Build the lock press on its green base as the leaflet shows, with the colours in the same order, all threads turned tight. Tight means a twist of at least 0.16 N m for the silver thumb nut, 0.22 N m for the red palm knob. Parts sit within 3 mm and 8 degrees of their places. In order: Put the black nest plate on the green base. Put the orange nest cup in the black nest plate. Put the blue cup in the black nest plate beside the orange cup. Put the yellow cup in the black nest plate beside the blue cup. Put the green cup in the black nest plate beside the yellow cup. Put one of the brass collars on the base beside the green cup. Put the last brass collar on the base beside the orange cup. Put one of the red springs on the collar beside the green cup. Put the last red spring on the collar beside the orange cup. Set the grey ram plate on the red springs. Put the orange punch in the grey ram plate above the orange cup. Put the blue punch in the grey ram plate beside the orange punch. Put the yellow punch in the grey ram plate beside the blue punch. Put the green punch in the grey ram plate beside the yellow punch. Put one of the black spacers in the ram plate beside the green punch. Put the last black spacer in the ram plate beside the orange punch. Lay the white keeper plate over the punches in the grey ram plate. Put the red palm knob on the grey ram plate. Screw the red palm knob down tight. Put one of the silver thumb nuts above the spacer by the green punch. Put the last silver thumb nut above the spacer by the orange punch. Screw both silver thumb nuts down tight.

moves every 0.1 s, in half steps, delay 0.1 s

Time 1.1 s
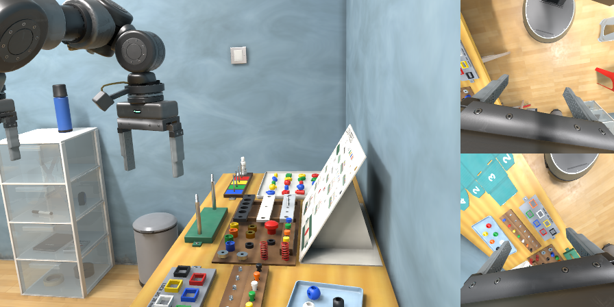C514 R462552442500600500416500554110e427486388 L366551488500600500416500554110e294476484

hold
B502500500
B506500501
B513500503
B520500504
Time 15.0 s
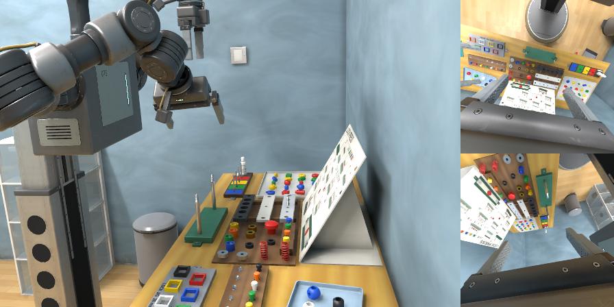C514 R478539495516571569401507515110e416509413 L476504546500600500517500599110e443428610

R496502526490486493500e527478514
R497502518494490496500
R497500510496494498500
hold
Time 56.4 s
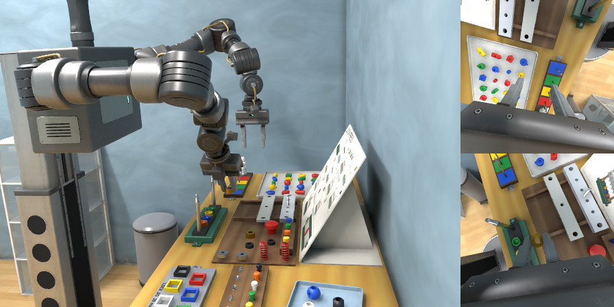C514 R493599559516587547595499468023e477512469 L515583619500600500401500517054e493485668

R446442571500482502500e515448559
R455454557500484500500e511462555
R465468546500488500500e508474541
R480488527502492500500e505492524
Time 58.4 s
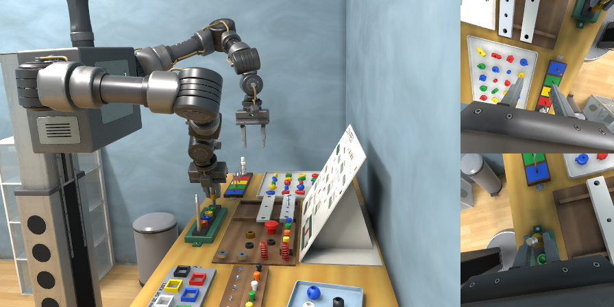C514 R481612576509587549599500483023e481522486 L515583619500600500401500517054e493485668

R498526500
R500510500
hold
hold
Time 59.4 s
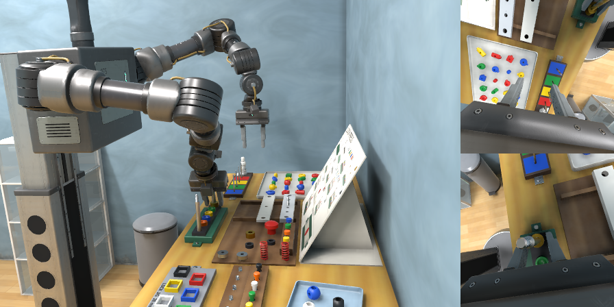C514 R481618576509587549598500483035e481527487 L515583619500600500401500517054e493485668

hold
R498492500
R498480498
R501464490
R501446476
R499440452
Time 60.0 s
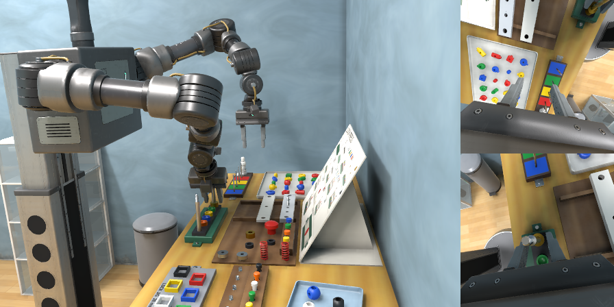C514 R481614575509587549598500483035e481524486 L515583619500600500401500517054e493485668

R501448422
R504466404e474460404
R510480394e464470400
R524490395e459478407
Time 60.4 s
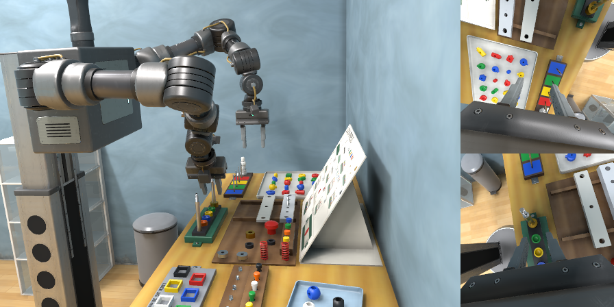C514 R481603561509587549598500483035e478514471 L515583619500600500401500517054e493485668

R542494400
R563492412500500500503
R577496424
R582506439
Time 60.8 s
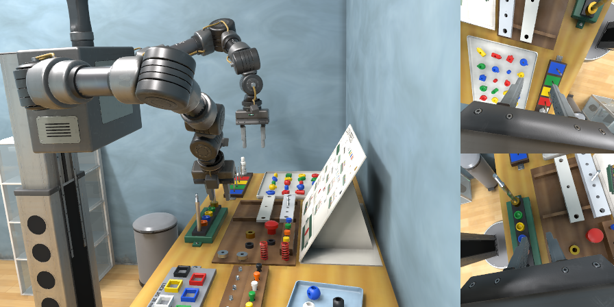C514 R489601540509586550598500483037e469510453 L515583619500600500401500517054e493485668

R577526448
R560548462
R540568474
R523566487
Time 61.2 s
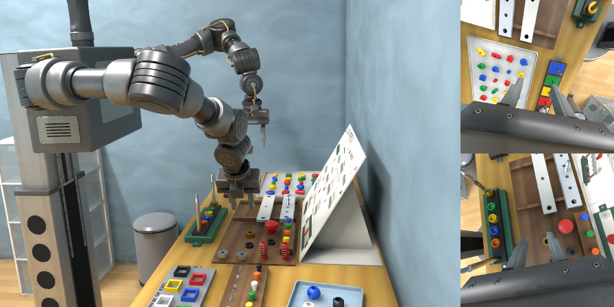C514 R504606528508587549599500483038e467513451 L515583619500600500401500517054e493485668

R508548494
R502528500
R498512502
hold
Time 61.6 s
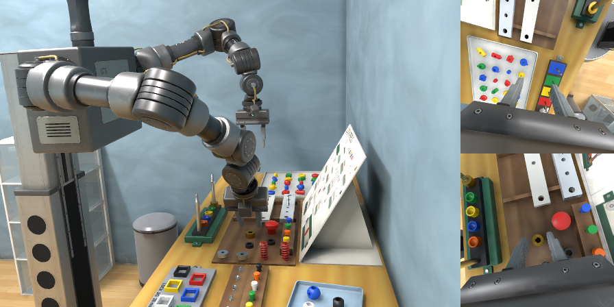C514 R507617527509586549599500483038e468521453 L515583619500600500401500517054e493485668

hold
R500510500
R500524500
R498530500e505516510
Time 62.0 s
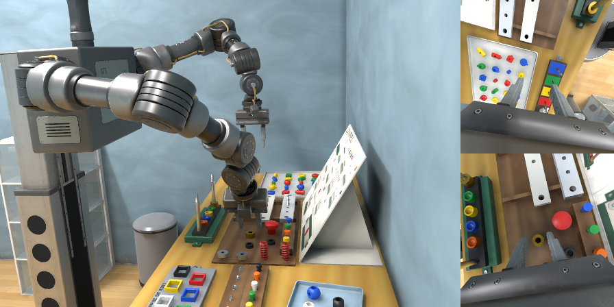C514 R507618527509587549598500483038e468521453 L515583619500600500401500517054e493485668

R498528500
R500516500
hold
hold
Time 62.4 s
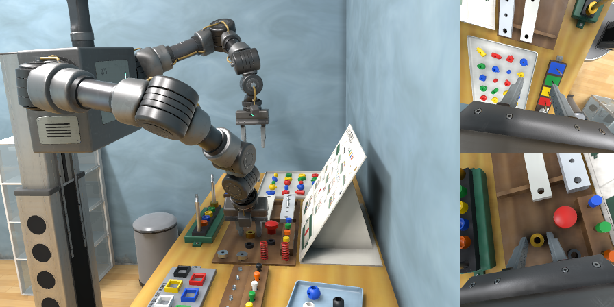C514 R507623527509587549599500483038e469525454 L515583619500600500401500517054e493485668

R500500500500500500462
R500500500
hold
hold
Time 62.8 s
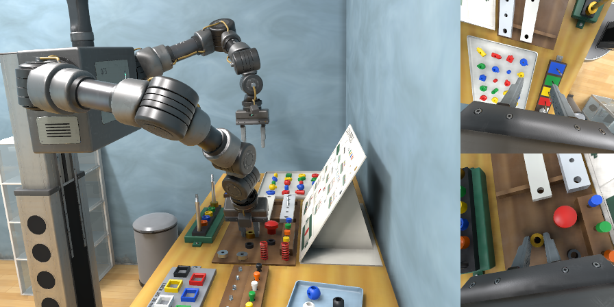C514 R507624527509587549598500483025e469525454 L515583619500600500401500517054e493485668

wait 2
R500488500
R498472500
R490450499
R478430501
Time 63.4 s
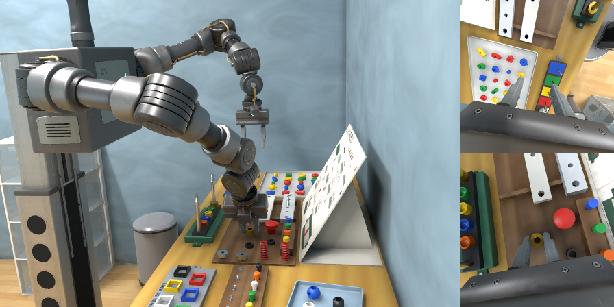C514 R507620527509587549598500483025e469523454 L515583619500600500401500517054e493485668

R460420502
R442418503
R426422504
R418432503e474446470
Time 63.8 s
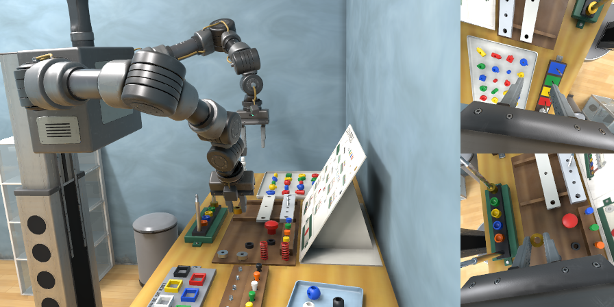C514 R497603527509587549598499482025e465512447 L515583619500600500401500517054e493485668

R414438503e473454474
R416442503e473462476
R426454504e479468483
R438468502
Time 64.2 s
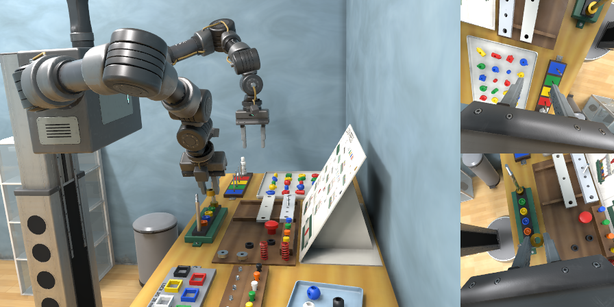C514 R480590528509587549598499482025e459503441 L515583619500600500401500517054e493485668

R460488504
R480504503
R492508502
hold
